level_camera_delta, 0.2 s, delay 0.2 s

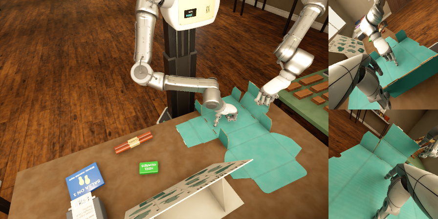R 270 782 688, 1 100 0, 96 -1 28, 75, tips 8 -12 132, 16 110 135, 7 47 81, -11 43 72. L 443 661 687, 9 100 4, 92 -9 38, 33, tips 13 -12 125, 17 -77 123, 7 -47 80, -11 -44 71. Base. Camera 1595, -5 70 71, 100 8 0

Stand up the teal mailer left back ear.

R497515500501500500485t501507501i500487503m500500500r500500499 L522555447496502510496t501495498i500500500m500500499r500500500 B500500500
